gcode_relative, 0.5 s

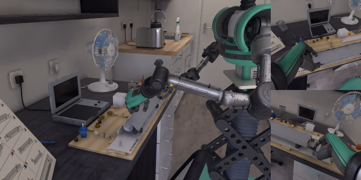R 402 -87 50, 42 34 -84, 91 -21 36, 2, tips 15 35 124, 16 60 125, 7 45 63, -10 42 56, -22 42 51. L 492 288 138, -14 -49 -86, -98 17 6, 13, tips 15 -27 125, 15 -66 126, 6 -44 74, -10 -41 66, -22 -39 60. Base. Camera 423 1130 511, 10 -94 -33, -99 -10 0

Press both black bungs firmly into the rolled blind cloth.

T1 G91 G1 X0.1 Y0.2 Z-0.6 A0.0 B0.0 C0.0 S0.2
T2 G91 G1 X-0.9 Y43.8 Z-69.8 A14.7 B-5.4 C-5.2 S12.6
